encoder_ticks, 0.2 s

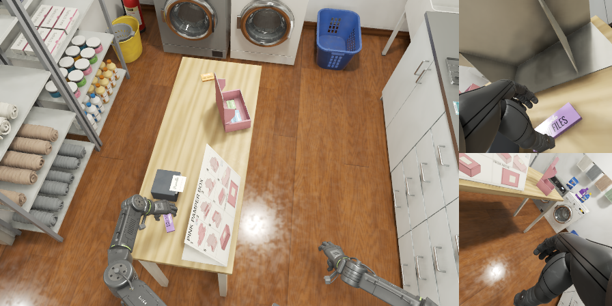R joints 106 77 -126 136 46 -48 56, 419 -233 132, 0 0 -100, 94 34 0, 66, tips 13 0 104, 18 78 105, 4 78 105, -10 79 102, -23 80 90. L joints 65 60 -78 56 124 -66 -83, 545 420 65, 0 0 -100, -42 91 0, 56, tips 13 -5 105, 18 -74 105, 3 -74 105, -10 -75 102, -23 -76 91. Torso joints 780. Base. Camera 58 108 1448, 52 5 -86, 10 -99 1
3258,2920,613,3593,2574,1505,2688,66,13,0,104,18,78,105,4,78,105,-10,79,102,-23,80,90,2787,2730,1163,2684,3455,1298,1098,56,13,-5,105,18,-74,105,3,-74,105,-10,-75,102,-23,-76,91,780,0,0,2048

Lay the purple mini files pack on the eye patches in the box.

3258,2922,613,3595,2574,1504,2688,66,13,0,104,18,78,105,4,78,105,-10,78,102,-23,80,90,2791,2718,1163,2667,3448,1290,1086,57,13,-5,105,18,-74,105,3,-75,105,-10,-74,102,-23,-76,92,780,0,0,2048
